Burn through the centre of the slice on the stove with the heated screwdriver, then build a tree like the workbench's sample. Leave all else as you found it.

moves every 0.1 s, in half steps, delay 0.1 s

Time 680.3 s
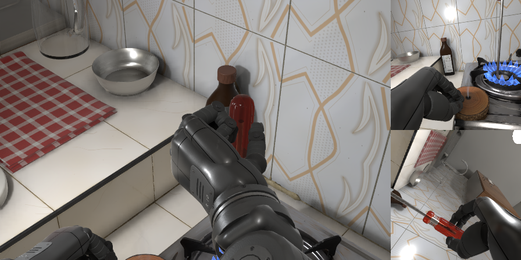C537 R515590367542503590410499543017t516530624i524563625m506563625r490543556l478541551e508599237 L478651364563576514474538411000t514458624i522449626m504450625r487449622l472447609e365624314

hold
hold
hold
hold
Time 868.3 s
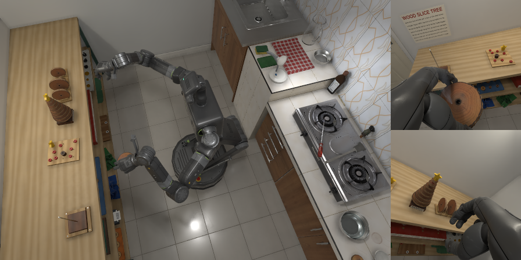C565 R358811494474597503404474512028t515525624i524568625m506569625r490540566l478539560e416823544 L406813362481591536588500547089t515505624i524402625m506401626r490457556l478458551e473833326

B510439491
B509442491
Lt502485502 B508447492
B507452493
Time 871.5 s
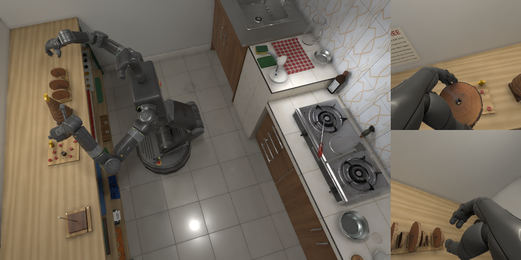C565 R275811531475597504405474516028t515525624i524568625m506568625r490540566l478539560e337823578 L318814397483591537590500543089t516506624i524402625m506401625r490457556l478458551e384833358

Lt500485501
hold
hold
hold
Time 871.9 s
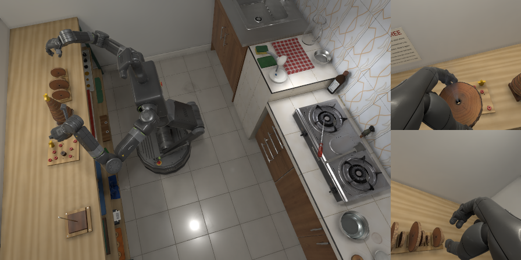C565 R277810531474597504405474516028t515525624i524568625m506568625r490540566l478539560e337823578 L320813397482591537590500543089t515505624i524402625m506401625r490457556l478458551e384833358

hold
hold
hold
hold
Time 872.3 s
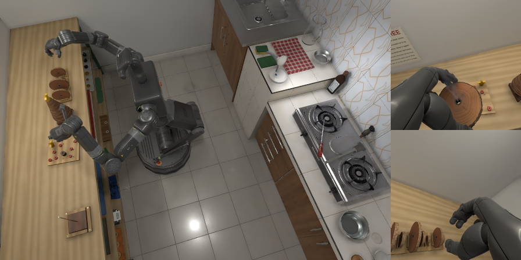C565 R276811531475597504405474516028t515525624i524568625m506568625r490540566l478539560e337823578 L319814397483591537590500543089t515505624i524402625m506401625r490457556l478458551e384833358

L501500497
L496516480500504500500e527502481
L491534459497510499500t499486502m501505500e553502464
L488552439497514499500e563510462
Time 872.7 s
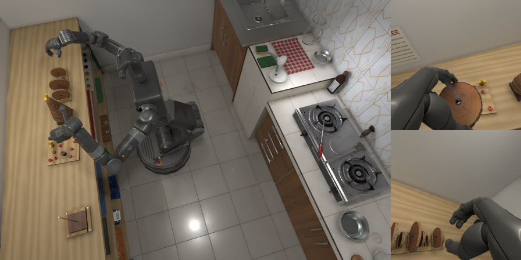C565 R276811531475597504405474516028t515525624i524568625m506568625r490540566l478539560e337823578 L317817393484592537592500540089t515505624i524402625m506401625r490457556l478458551e389833354

L485562429498518501500e555528474
L483568423498518501500e548532480
L481568424497518499500e536530488
L481566424497518499500e522534497
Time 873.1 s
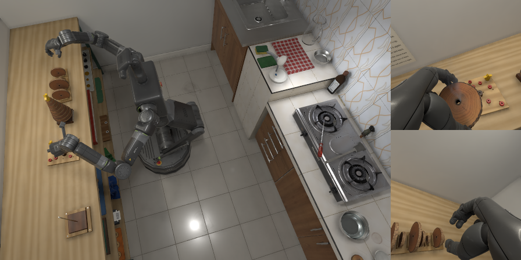C565 R276811531474597504405474516028t515525624i524568625m506568625r490540566l478539560e337823578 L314831377490592537596499528089t514505624i524402625m506401625r490457556l478458551e399838350

L481568424498518501500t502485502m499505500e513534502
L482570426498518501500
L484570432496518499500
L486576446496514499500
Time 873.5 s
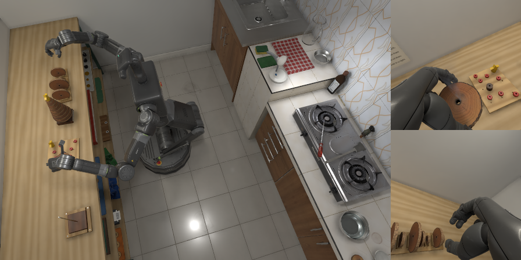C565 R276811531474597504405474516028t515525624i524568625m506568625r490540566l478539560e337823578 L310845363495593537599499516089t514505624i524402625m506401625r490457556l478458551e401843350

L492584463498510501500
L496592480
L500598494
L502602499
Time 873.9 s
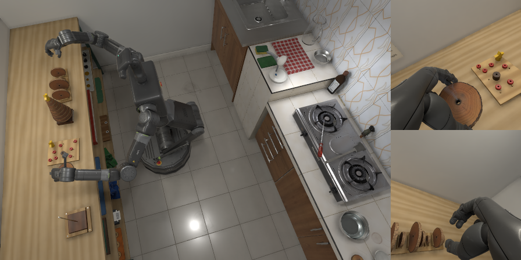C565 R276811531474597504405474516028t515525624i524568625m506568625r490540566l478539560e337823578 L308864356497593537600499510089t514505624i524402625m506401625r490457556l478458551e403849351

L503604501
L503604501
L503602501
L503596501
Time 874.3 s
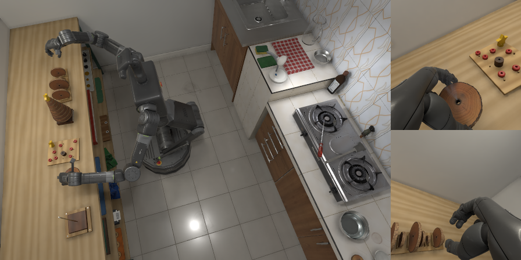C565 R276811531474597504405474516028t515525624i524568625m506568625r490540566l478539560e337823578 L308886356497593537600499510089t515505624i524402625m506401625r490457556l478458551e408858353

L501584502
L501564502
L502546499e502510506
L502526499
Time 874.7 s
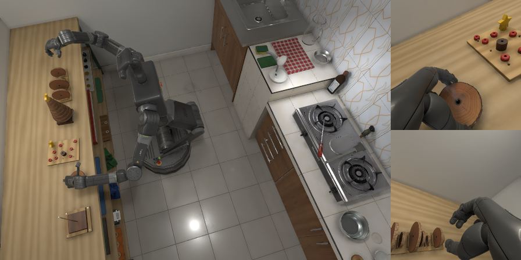C565 R276811531474597504405474516028t515525624i524568625m506568625r490540566l478539560e337823578 L308903356497593537600499510089t515505624i524402625m506401625r490457556l478458551e409865356

L502516499t501489501i500507501m500504500
Lt500496500i500502500m500501500
Lt500501500i500499500m500499500
Li500498500m500498500
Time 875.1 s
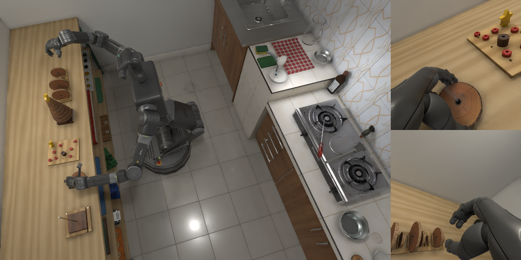C565 R276811531474597504405474516028t515525624i524568625m506568625r490540566l478539560e337823578 L308906356496593536599500510090t515507623i524401625m506401625r490457556l478458551e410866357

Lt500502500i500498500m500497500
Lt500501500i500498500
Lt500505499i500495499m499493500r500501501l500501501
Lm500492500r500501502l500501504
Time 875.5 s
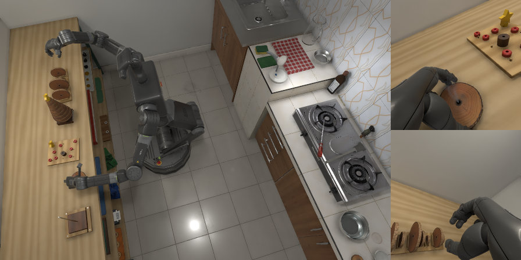C565 R276811531474597504405474516028t515525624i524568625m506568625r490540566l478539560e337823578 L308906356496593536599500510094t514509623i524399625m506400625r490457556l478458551e410866357

Li500496500m500492501r500500505l500501503
L503502501m500494501r500501504l501502505
Lr500501507l500500503
Lt501499500l500499503
